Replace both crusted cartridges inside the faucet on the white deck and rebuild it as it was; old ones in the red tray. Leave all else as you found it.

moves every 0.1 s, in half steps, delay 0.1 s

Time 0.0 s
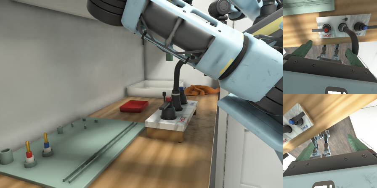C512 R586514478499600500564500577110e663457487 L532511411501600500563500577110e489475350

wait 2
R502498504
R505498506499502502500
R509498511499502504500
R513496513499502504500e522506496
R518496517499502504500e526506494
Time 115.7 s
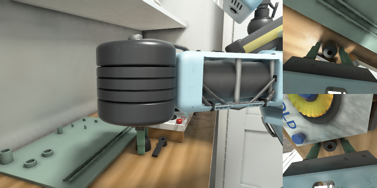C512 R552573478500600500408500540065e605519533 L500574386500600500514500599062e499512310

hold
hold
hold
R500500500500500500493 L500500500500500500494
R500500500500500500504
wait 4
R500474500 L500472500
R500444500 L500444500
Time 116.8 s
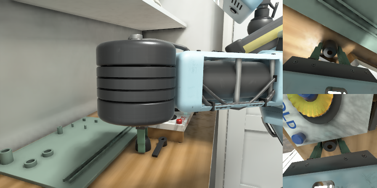C512 R552572478501600500408501540048e605518533 L500572386500600500514500599048e499511309

R500420500502500501500 L502422501
R498410499 L505414503
R496410495e490452493 L518418520e498458521
R493420488e483454489 L534432535e493458539
R483434469e463460480 L549442553e489456555
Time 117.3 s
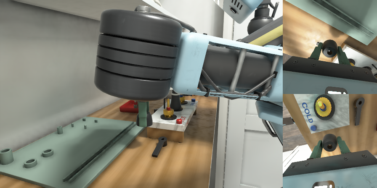C512 R551547476500600500408500540048e603507532 L505550392500600500514501599048e499502314

R473450448e443466471 L556448560e490458568
R466456436 L558450564e492458575
R466460433 L559452562e497460575
R470468441 L552460555503500499500e502466564
R476482454 L543472544e504474551
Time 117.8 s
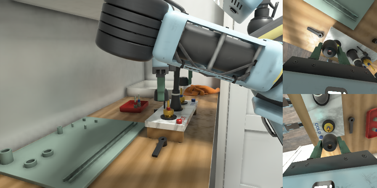C512 R543537461500600500408500540048e587498522 L519539406499600500514501599048e497491333

R486508474 L525500527
R493530488 L513526516
R498544496 L505542506
R500544500 L502544501
R502540501 L498542499
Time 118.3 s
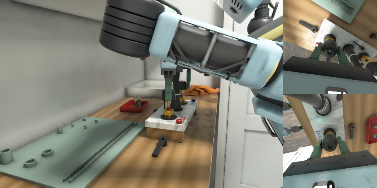C512 R541545457500600500408500540048e583501520 L523545410500600500514500599048e496493338

R501534498 L500536500
R500520500 L500522500
hold
R500500500
hold
L500500500
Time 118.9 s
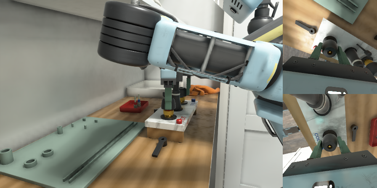C512 R541549457500600500408500540048e583504521 L523550410500600500514500599048e495496338

R500504500 L500504500
R500508500 L500508500
R500510500 L500510500
R500510500 L500510500
R500510500 L500510500
R500508500 L500510500
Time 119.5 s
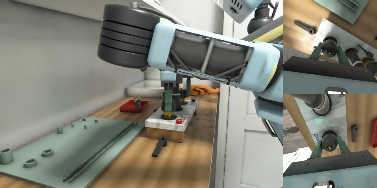C512 R541552457500600500408500540048e583506521 L523552410500600500514500599048e495497338

R500508500 L500510500
R500510500 L500510500e500500500
R501510498 L500510500e500500500
R503510499 L500508500
R502510501 L500510500
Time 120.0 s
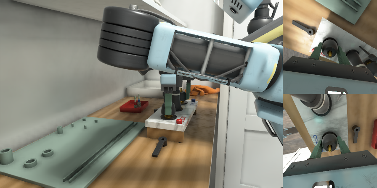C512 R541555457500600500408500540048e583507521 L523555410500600500514500599048e495498338

R499510502 L500510500
R500510500 L500510500
R500508500 L500508500
R500504500 L500506500
hold
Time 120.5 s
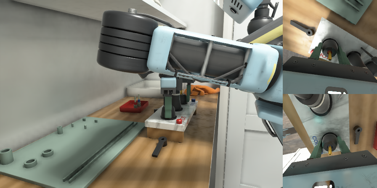C512 R542557457500600500408500540048e583508521 L523557410500600500514500599048e494499338

hold
R500500500
hold
hold
hold
R500500500500500500516 L500502500500500500516
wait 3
